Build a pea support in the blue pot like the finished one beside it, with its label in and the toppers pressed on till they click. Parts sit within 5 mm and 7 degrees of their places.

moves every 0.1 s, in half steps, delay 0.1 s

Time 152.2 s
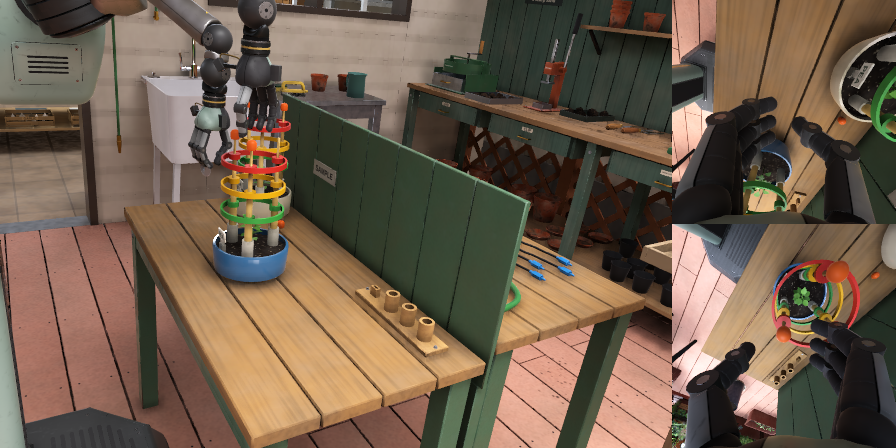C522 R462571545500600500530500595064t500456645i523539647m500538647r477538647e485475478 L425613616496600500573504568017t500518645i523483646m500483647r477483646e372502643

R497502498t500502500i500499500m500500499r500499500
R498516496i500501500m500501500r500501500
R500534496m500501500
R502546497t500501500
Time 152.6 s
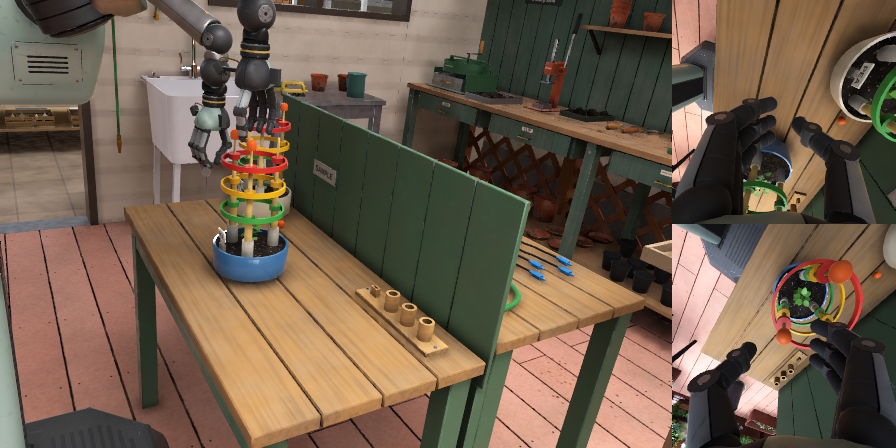C522 R462574545500600500531500595062t500458645i523538647m500538646r477538647e485476479 L425613616496600500573503568017t500518645i523483646m500483647r477483646e372502643

R502552497
R500556496
R499556497e508534514
R499556497e505530515
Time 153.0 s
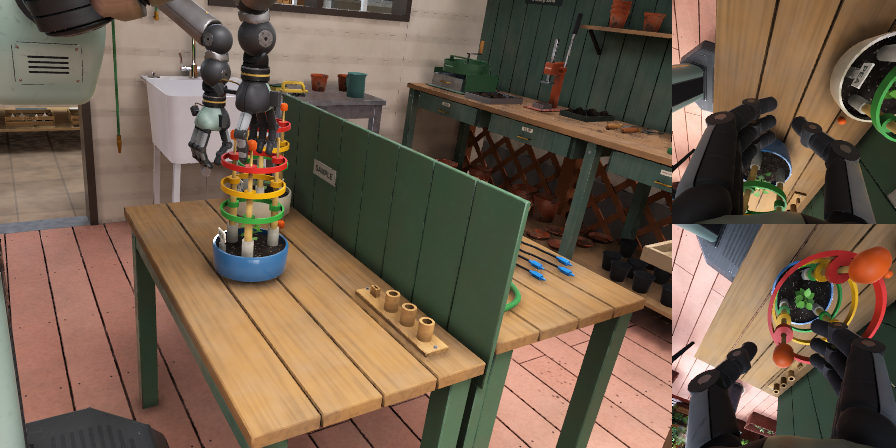C522 R462586545499600500531500595062t500459645i523539647m500539647r477539647e487483481 L425613616496600500573504568017t500518645i523483646m500483647r477483646e372502643

R498556496
R498544496
R499528497
R499514497
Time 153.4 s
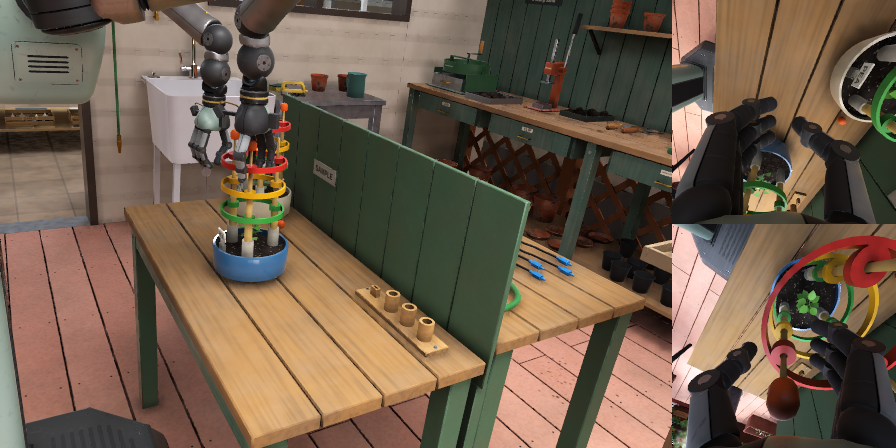C522 R462596545500600500531500595062t500459645i523539647m500539647r477539647e488489484 L425613616496600500573504568017t500518645i523483646m500483647r477483646e372501643

R499506497
R499502497
hold
hold
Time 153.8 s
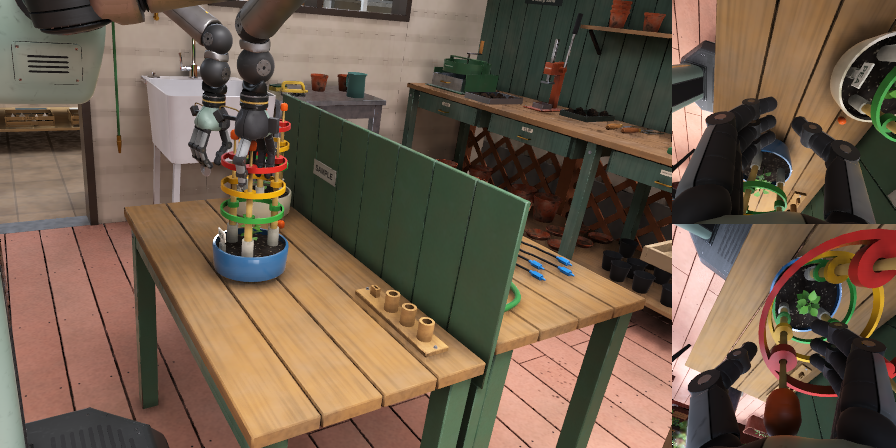C522 R462598544500600500531500595062t500459645i523539647m500539647r477539647e488491484 L425613616496600500573504568017t500518645i523483646m500483647r477483646e372501643

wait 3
R500498496
hold
hold
R498498496
hold
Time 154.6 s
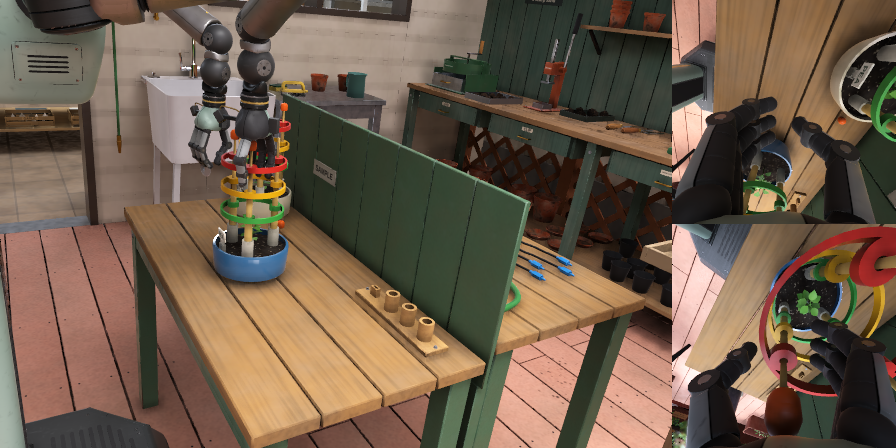C522 R463598544500600500531500595062t500459645i523539647m500539647r477539647e488491484 L425613616496600500573504568017t500518645i523483646m500483647r477483646e372501643

hold
R499504497
R499514497
R499530497
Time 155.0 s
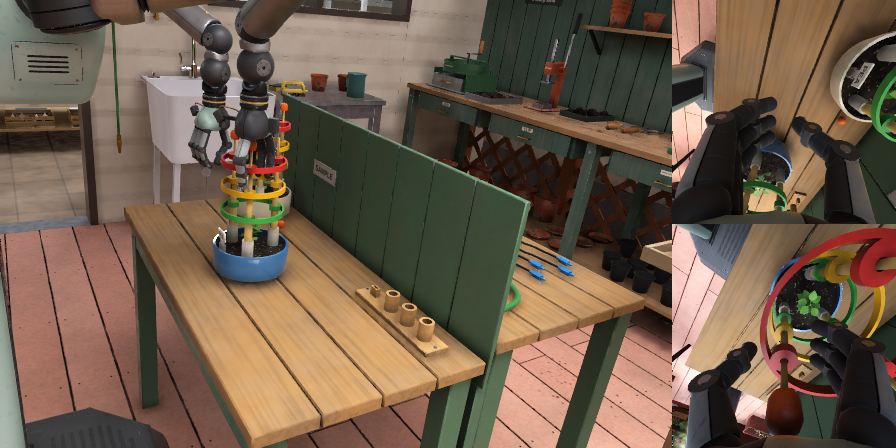C522 R462598544500600500531500595062t500459645i523539647m500539647r477539647e488491484 L425613616496600500573504568017t500518645i523483646m500483647r477483646e372501643

R499540497
R498530496
R498528492
hold
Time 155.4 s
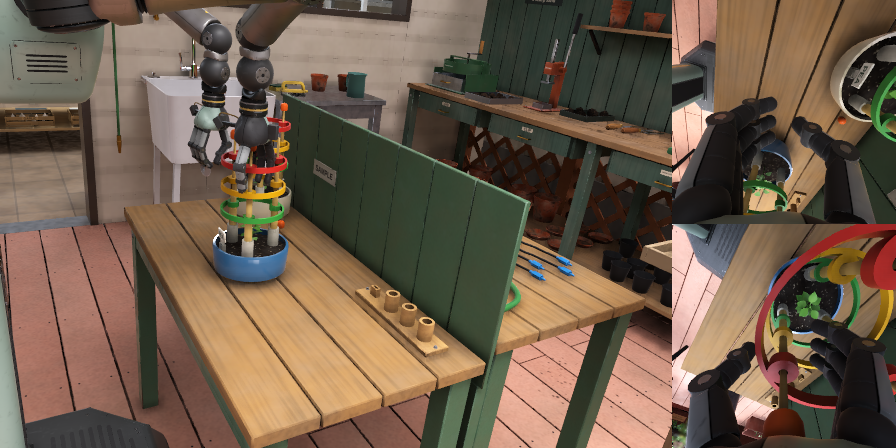C522 R462602545500600501531499595062t500459645i523539647m500539647r477539647e489494485 L425613616496600500573503568017t500518645i523483646m500483647r477483646e373501643

hold
hold
hold
hold
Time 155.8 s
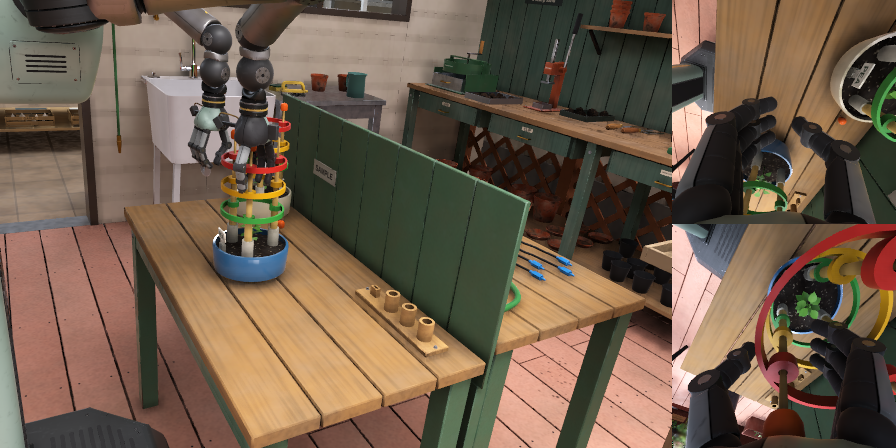C522 R462602545500600501531499595062t500459645i523539647m500539647r477539647e489494485 L425613616496600500573503568017t500518645i523483646m500483647r477483646e373502643

R498502492e499494502 L516506500501482503500t500502500i500498500m500498499r500498500
R498474492 L533514503502460508500t500506500i500494500m500494499r500494500
R500446496 L542508500503444511500t500509500i500491500m500491500r500491500
R500424496 L542496492505432510500t500509500i500492500m500492500r500492500
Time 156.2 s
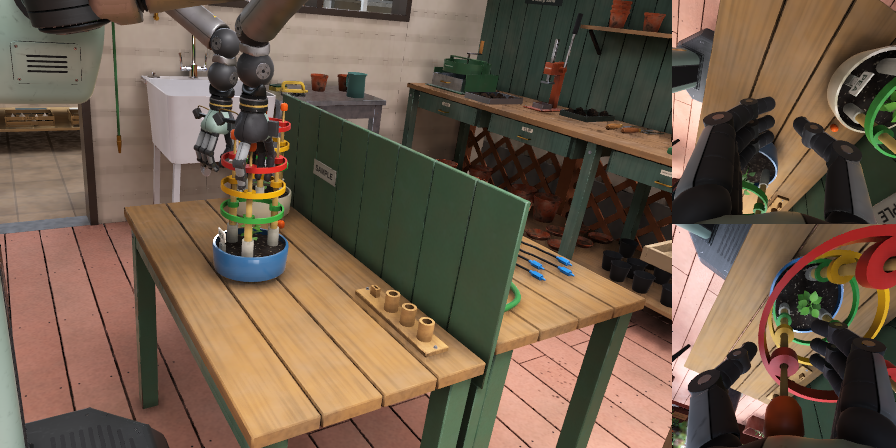C522 R462598544500600500531500595062t500459645i523539647m500539647r477539647e488492485 L430615617492600499559505581023t500521645i523480646m500480646r477480646e377503642

R496428495501500498500 L545488483508424507500t500506500
R499446495 L549490476510422506500m500497500
R521468489500502496500e497476486 L561498476512422503500e567512463
R548482482500504493500e499480478 L570508477514424499500
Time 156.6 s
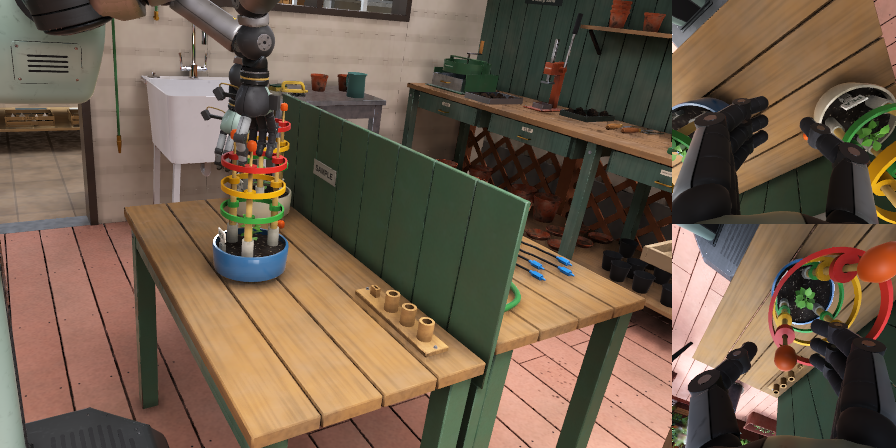C522 R463585544501600501531499595062t500459645i523539647m500539647r477539647e488484481 L440614613487599500506501600037t500528645i523473647m500473647r477474646e389506637

R572486473499504495500 L575522484516426496500
R583482466498504499500 L575540491516424493500
R569468462498508508500 L572554504516424489500
R550458460498514515500 L564564518515424486500
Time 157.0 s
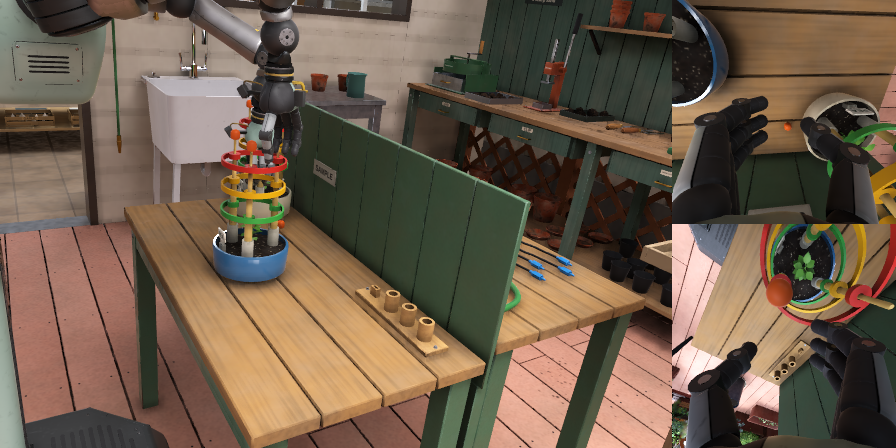C522 R479582538503600499534500594062t500459645i523539647m500539647r477539647e488480473 L457621611489599505452490587038t500529645i523473647m500473647r477473646e402512629

R546460451499524513500 L556570531512424484500
R553474443501532505500e503496437 L545574541510424483500
R562486444501534498500e498490445 L537578548509424482500
R560492450500528493500e492480463 L528576550507426481500
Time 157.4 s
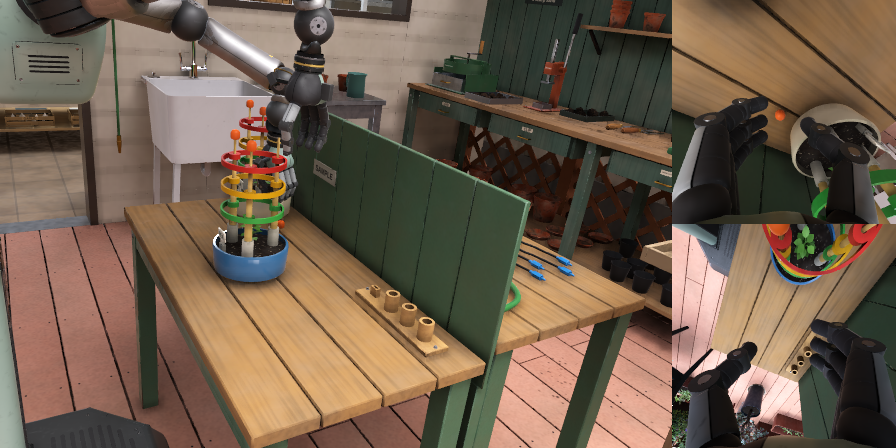C522 R490575527496600500551503586062t500459645i523539647m500539647r477539647e489479459 L469636618495599509412491546038t500529645i523473647m500473647r477473646e409525621

R550494463500520493500e493484477 L518570548507430481500
R533494476500512493500 L510558541506440483500
R514496488 L505540526504456486500
R503498495 L499522513502472489500
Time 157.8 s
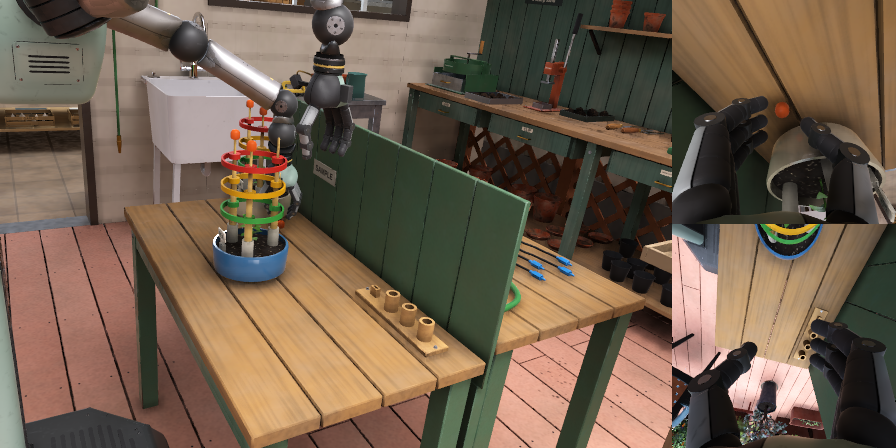C522 R500574520500600500562500578062t500459645i523539647m500539647r477539647e488476451 L473650627501599513400502499038t500529645i523473647m500473647r477473646e410537616

L498508503501486494500
L496504502502494497500
L498500499501498498500
L498498499
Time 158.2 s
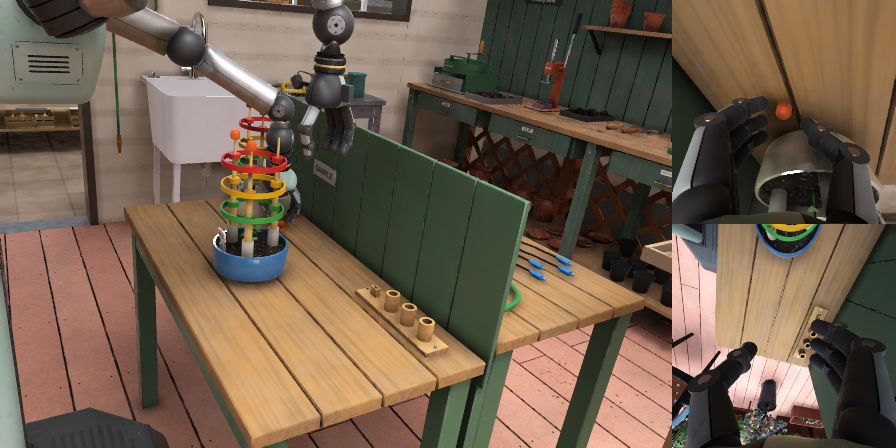C522 R501574520500600500562500578062t500459645i523539647m500539647r477539647e488476451 L473653628504599515401505489038t500529645i523473647m500473647r477473646e408540616

hold
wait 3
R497498501
R496498502 L496498500
hold
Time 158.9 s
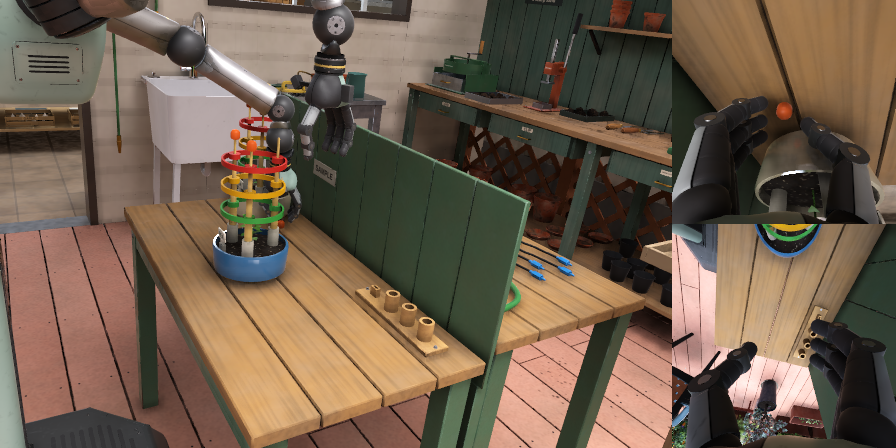C522 R501574520500600500562500578062t500459645i523539647m500539647r477539647e488476451 L473653628504599514401505489038t500529645i523473647m500473647r477473646e408540616

hold
hold
L497512501t500497500i500503500m500503500r500503500
L496524502t500496499i500502500m500502500r500501500
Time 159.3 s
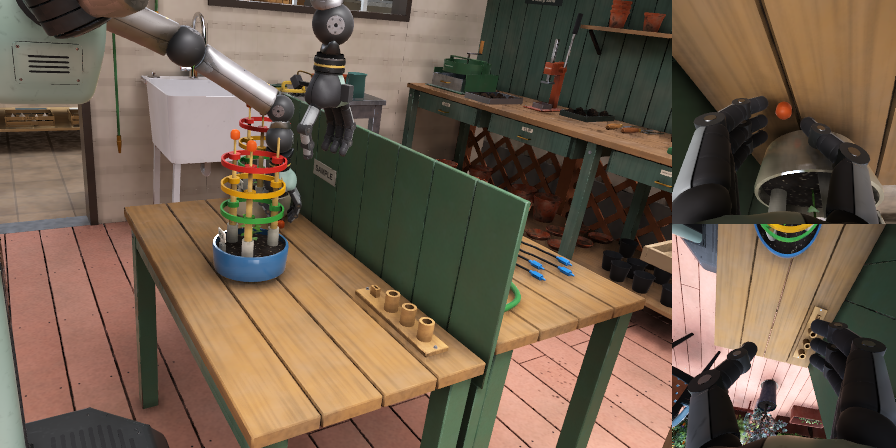C522 R500574520500600500562500578062t500459645i523539647m500539647r477539647e488476451 L473653629504599514401506489038t500529645i523473647m500473647r477473646e408540616

L493528503t500499500i500501500m500501500
L493524503t500498500i500501500m500501500r500501500
L495514501t500494499i500503500m500503500r500503500
Lt500499500i500501500m500501500r500500501
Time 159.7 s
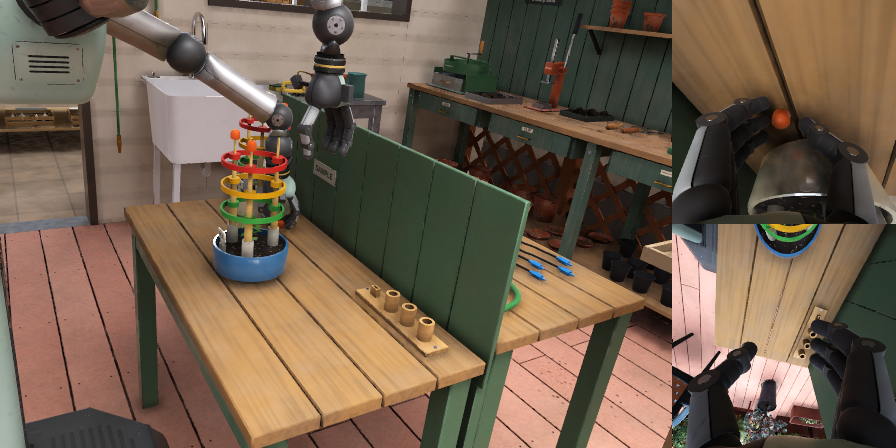C522 R501574520500600500562500578062t500459645i523539647m500539647r477539647e488476451 L473659629504599514401505489033t500526645i523475646m500475646r477475646e409544613

Lr500500501
Lt500500501i500501500m500501500r500501500
Lt500496500i500505500m500505500r500506499
hold
Lt500495500i500505500m500505500r500505500
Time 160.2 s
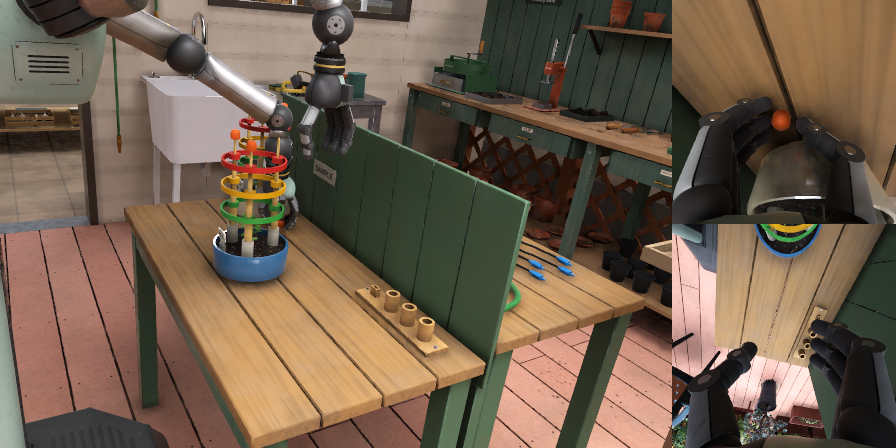C522 R500574520500600500562500578062t500459645i523539647m500539647r477539647e488476451 L472659629504599514401505489026t500523645i523479647m500479647r477479647e409544612

Lt500496500i500505500m500505500r500504500
Lt500496500i500505500m500505500r500504500
Lt500498500i500501500m500501500r500501500
Lt500494498i500501499m500503499r500502499
